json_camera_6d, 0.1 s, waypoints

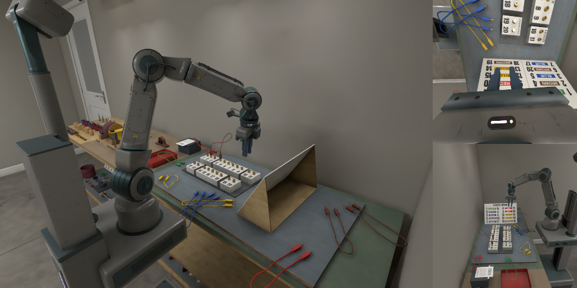R 123 32 927, 1 86 51, 59 -41 70, 20. Base. Camera 629, -4 -93 -36
{"arm": {"position": [0.123, 0.032, 0.927], "rotation": [-0.811, -0.290, 0.509, 0.586, -0.415, 0.697], "gripper": 0.020}, "base": [0.000, 0.000, 0.000]}

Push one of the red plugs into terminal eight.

{"arm": {"position": [0.152, 0.038, 0.855], "rotation": [-0.592, -0.476, 0.650, 0.805, -0.323, 0.497], "gripper": 0.020}, "base": [0.000, 0.000, 0.000]}
